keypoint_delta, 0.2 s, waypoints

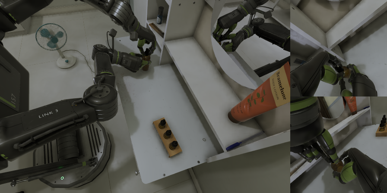R 21 523 538, 60 48 65, 74 -1 -68, 20, tips 17 25 124, 15 77 124, 7 44 63, -10 43 56, -22 41 51. L 26 482 538, -1 100 1, -94 0 -33, 11, tips 19 -33 124, 24 -62 125, 4 -57 124, -10 -43 56, -22 -42 51. Base. Camera 594, 4 86 51, 100 -4 0

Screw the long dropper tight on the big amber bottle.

R499500500510500492488501513t501538483i509448475m500500500r500499500l500500500 L500501500511499503490499495t492481493i499512496m501507497r500500500l501501501 B500500500
